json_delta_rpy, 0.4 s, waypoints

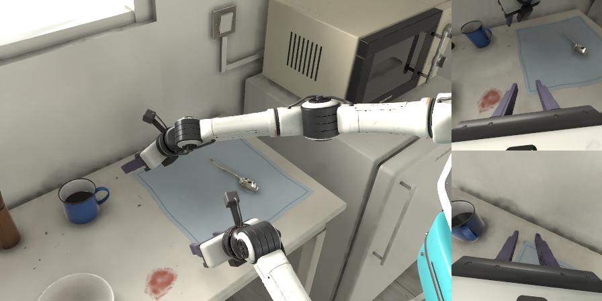R 788 -407 798, 65 -30 -69, -42 -91 0, 45. L 555 -161 798, 43 -53 -74, -78 -63 0, 50. Camera 471 470 1606, 6 -76 -64, -99 -10 3

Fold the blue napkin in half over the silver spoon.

{"right": {"position": {"x": -0.7, "y": -0.4, "z": -12.4}, "rotation": {"roll": 0.1, "pitch": 0.0, "yaw": 0.0}, "grip": 0.15}, "left": {"position": {"x": -0.5, "y": 1.3, "z": -11.0}, "rotation": {"roll": -0.1, "pitch": 0.0, "yaw": -0.1}, "grip": 0.13}}
